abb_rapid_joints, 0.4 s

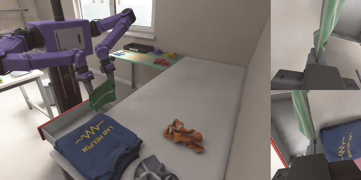R joints 85 47 81 129 -86 -94 22, 405 -104 959, 24 5 -97, 97 2 24, 6. L joints 114 26 54 126 -81 -75 33, 397 80 950, 25 7 -96, -97 -1 -25, 7. Torso joints 818. Base. Camera 1076 -549 1416, -52 69 -50, 79 61 0
T_ROB_R: MoveAbsJ [85.2,47.2,81.0,129.5,-86.2,-93.7,22.0], vmax, fine, tool0;
T_ROB_R: g_MoveTo 5.9;
T_ROB_L: MoveAbsJ [113.9,25.6,54.2,125.9,-80.7,-75.1,32.5], vmax, fine, tool0;
T_ROB_L: g_MoveTo 7.2;
Set_torso [817.8];
Set_base [0.0,0.0,0.0];

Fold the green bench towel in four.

T_ROB_R: MoveAbsJ [75.7,55.1,77.7,134.4,-112.6,-83.0,22.3], vmax, fine, tool0;
T_ROB_R: g_MoveTo 7.1;
T_ROB_L: MoveAbsJ [109.6,9.9,49.9,121.2,-88.2,-81.7,47.9], vmax, fine, tool0;
T_ROB_L: g_MoveTo 0.0;
Set_base [-0.1,0.0,0.0];
